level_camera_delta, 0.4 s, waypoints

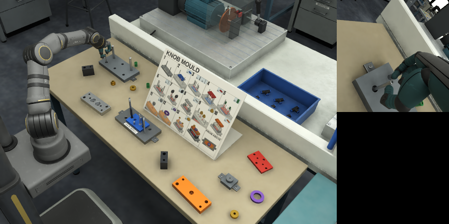R -313 1091 1474, 0 100 0, 44 0 90, 7, tips 14 25 90, 15 54 92, 5 36 62. Base. Camera 1151, 0 71 70, 100 0 0

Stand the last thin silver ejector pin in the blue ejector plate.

R500502500500500500499t501502500i500498500m500500501 B500500500
